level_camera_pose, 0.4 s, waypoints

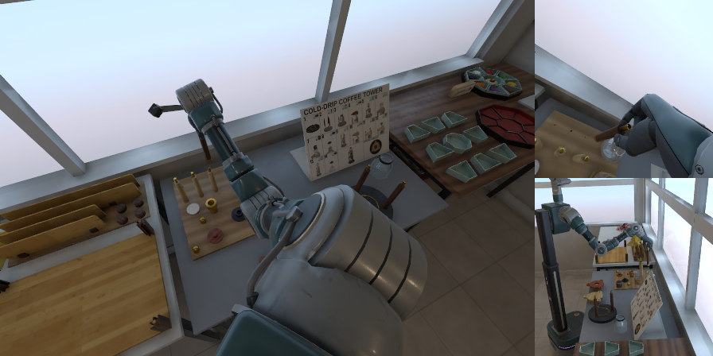R -220 530 588, 0 100 0, -32 0 95, 7, tips 15 30 124, 16 59 125, 7 45 63, -10 42 56, -22 42 51. Base. Head -61 53. Camera 804, 0 80 60, 100 0 0
R445633397500600500468500595007t500500500i500500500m500500500r500500500l500500500 B500500500 E500500

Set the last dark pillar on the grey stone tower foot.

R471631398500600500468500595000t501514496i502486495r500501500l501500500 E501500
